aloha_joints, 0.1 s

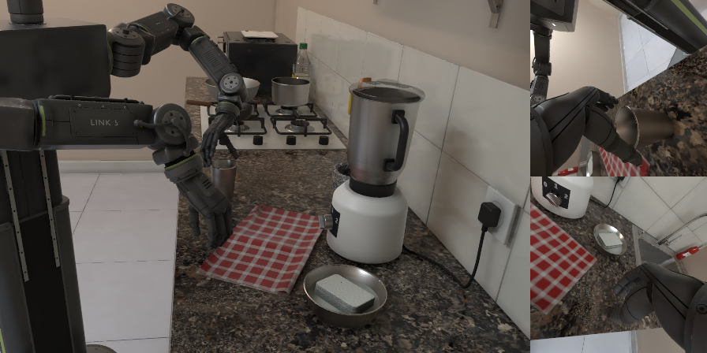R joints 92 20 -100 94 65 -66 65, 543 10 142, -14 -4 -99, 95 27 -14, 26, tips 13 20 104, 17 59 105, 3 59 105, -11 58 102, -23 61 92. L joints 69 119 -100 129 133 -47 -131, 261 360 108, 46 -9 -88, 18 98 -1, 81, tips 13 10 103, 18 -89 104, 3 -90 105, -11 -90 102, -24 -88 86. Torso joints 825. Camera 1042 -517 569, -54 74 -40, 80 60 5
[1.203, 2.077, -1.747, 2.256, 2.325, -0.823, -2.287, 1.00, 0.013, 0.010, 0.103, 0.018, -0.089, 0.104, 0.003, -0.090, 0.105, -0.011, -0.090, 0.102, -0.024, -0.088, 0.086, 1.604, 0.357, -1.747, 1.646, 1.128, -1.160, 1.143, 0.33, 0.013, 0.020, 0.104, 0.017, 0.059, 0.105, 0.003, 0.059, 0.105, -0.011, 0.058, 0.102, -0.023, 0.061, 0.092, 0.825]

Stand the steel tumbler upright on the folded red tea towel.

[1.200, 1.966, -1.821, 2.195, 2.312, -0.732, -2.309, 1.00, 0.013, 0.011, 0.104, 0.018, -0.088, 0.105, 0.003, -0.089, 0.105, -0.010, -0.090, 0.102, -0.024, -0.088, 0.085, 1.604, 0.359, -1.746, 1.650, 1.128, -1.161, 1.144, 0.33, 0.013, 0.020, 0.104, 0.018, 0.059, 0.105, 0.003, 0.059, 0.105, -0.011, 0.059, 0.102, -0.023, 0.060, 0.092, 0.825]
